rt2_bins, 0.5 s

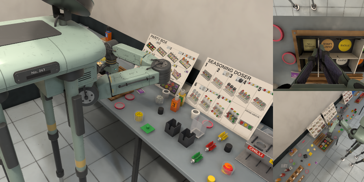R 530 228 59, 0 0 -100, 0 100 0, 2. Base. Camera -188 -750 819, 58 60 -55, 75 -66 7

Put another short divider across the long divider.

0 128 128 119 128 128 128 255 128 128 128
